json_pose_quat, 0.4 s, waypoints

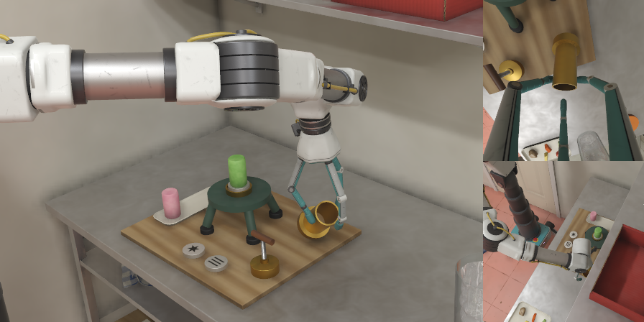R 657 -267 108, 10 -1 -99, 71 -70 8, 56, tips 0 -30 203, 28 21 204, -33 19 200. Camera -253 -1180 873, 55 71 -44, 77 -64 -8
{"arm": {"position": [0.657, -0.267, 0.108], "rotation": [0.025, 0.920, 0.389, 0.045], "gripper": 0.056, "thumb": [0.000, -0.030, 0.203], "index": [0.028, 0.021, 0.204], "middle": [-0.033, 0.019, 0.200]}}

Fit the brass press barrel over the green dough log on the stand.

{"arm": {"position": [0.668, -0.202, 0.121], "rotation": [-0.002, 0.919, 0.395, 0.000], "gripper": 0.041, "thumb": [0.000, -0.020, 0.201], "index": [0.016, 0.006, 0.201]}}
